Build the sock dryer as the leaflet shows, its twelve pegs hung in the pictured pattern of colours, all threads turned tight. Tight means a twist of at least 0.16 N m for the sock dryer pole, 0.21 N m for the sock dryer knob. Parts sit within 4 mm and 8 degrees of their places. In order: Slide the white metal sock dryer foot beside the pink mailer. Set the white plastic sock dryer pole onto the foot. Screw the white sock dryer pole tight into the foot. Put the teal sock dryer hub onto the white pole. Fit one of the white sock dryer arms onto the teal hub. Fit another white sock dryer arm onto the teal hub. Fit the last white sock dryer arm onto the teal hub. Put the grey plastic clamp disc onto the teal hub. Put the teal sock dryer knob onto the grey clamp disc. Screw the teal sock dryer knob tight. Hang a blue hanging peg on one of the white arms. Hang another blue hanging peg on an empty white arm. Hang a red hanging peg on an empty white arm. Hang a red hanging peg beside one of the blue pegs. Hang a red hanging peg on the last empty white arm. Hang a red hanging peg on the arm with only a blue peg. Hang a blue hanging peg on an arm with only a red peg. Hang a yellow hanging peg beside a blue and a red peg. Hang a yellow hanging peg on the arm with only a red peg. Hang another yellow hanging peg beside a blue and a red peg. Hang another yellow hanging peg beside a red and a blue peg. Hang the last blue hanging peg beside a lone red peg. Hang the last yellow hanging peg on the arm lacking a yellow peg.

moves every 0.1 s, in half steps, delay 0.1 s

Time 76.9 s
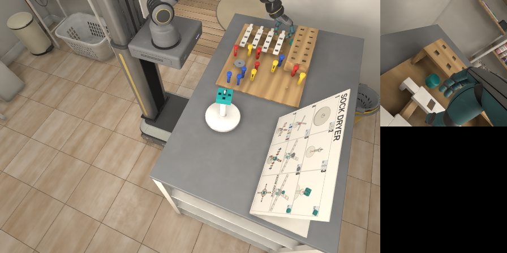C560 R599701492500600500592500460041t513513605i518566606m504566605e507613498

hold
R502506498
R502518498500502500500
R502530498t500506500i500494500m500494500
R500536498t500511500i500489500m500489500
R500530498t500512500i500487500m500488500
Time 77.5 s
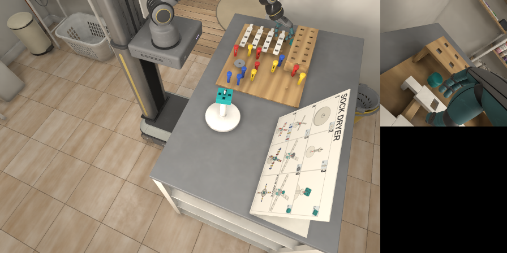C560 R599704492500600500591500460036t513515605i518564606m504563605e508614499

Rt500502499i500498499m500499499
Rt500506498i500496499m500499499
Rt501511497i500495498m500498499
Rt501510498
hold
Ri499494499m500497499
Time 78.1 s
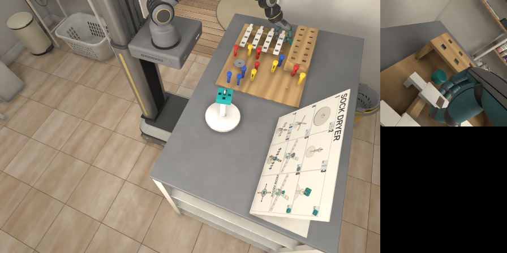C560 R599707492500600500591500460022t513522604i517557605m504557605e509616500

hold
hold
hold
hold
R498500496
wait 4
R498472498
R497442494
R488406481
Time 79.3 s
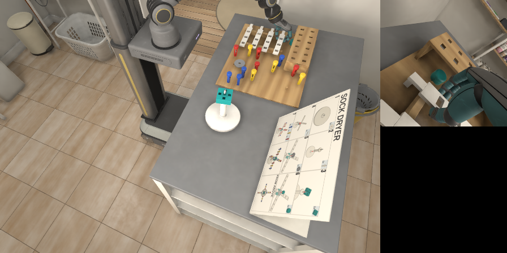C560 R599707492500600500591500460022t513522604i517557605m504557605e509616499

R475388464498498498500
R458388438496496498500
R443398418496496498500
R435412403496496498500
R429418397496496498500
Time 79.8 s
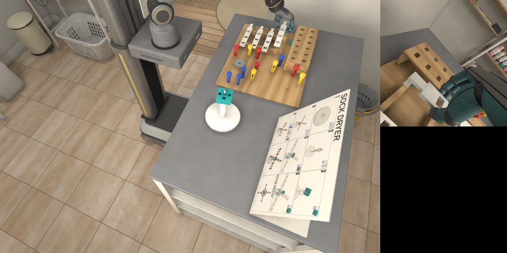C560 R594686483501600499592498461022t513522604i517556605m504557605e498603493

R428422395494496499500
R426424395494496499500
R428426393494496499500
R428426395494494497500
R428424395494494497500
